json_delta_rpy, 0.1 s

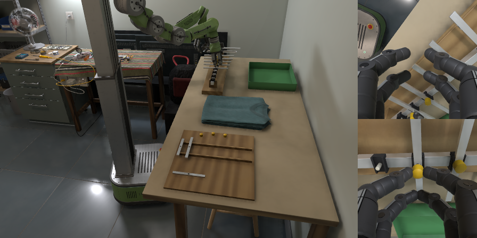R 569 151 128, 18 -5 -98, 26 96 0, 10, tips 18 -12 146, 18 14 146, -18 5 145, -18 -6 145. L 484 333 163, 0 0 -100, 92 40 0, 18, tips 18 17 147, 18 -17 146, -18 -17 146, -18 17 147. Base. Camera 248 -1570 827, 2 84 -54, 100 -5 -4

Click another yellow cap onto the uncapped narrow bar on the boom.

{"right": {"rotation": {"roll": -0.1, "pitch": 0.1, "yaw": 0.0}, "grip": 0.00}}
